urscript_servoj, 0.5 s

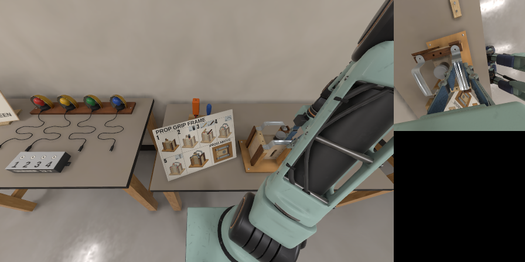R joints 33 21 -10 112 8 45 42, 372 -290 976, 5 0 -100, -100 0 -5, 25. Torso joints 369. Base. Head 0 50. Camera -3 135 1501, 64 0 -77, 0 -100 0
servoj([0.5822, 0.3619, -0.1707, 1.9618, 0.1392, 0.7897, 0.7291])
rq_move(209)
set_torso([0.369])
set_base([0.000, 0.000, 0.0000])
set_head([-0.0009, 0.8743])

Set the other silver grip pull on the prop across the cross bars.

servoj([0.5872, 0.3596, -0.1725, 1.9692, 0.1398, 0.7861, 0.7209])
rq_move(255)
